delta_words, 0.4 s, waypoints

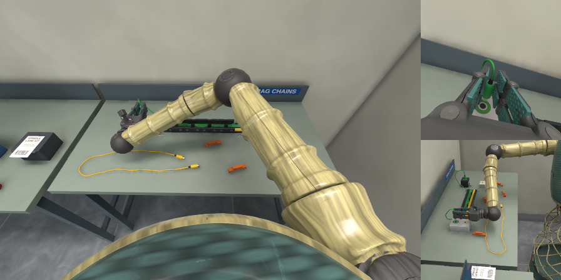R -338 555 673, 5 6 100, 100 0 -5, 18. Base. Head -8 50. Camera 663, 0 76 65, 100 0 0

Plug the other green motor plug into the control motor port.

R right 1 down 5 tipaway 0 close 18 B500500500 E500500
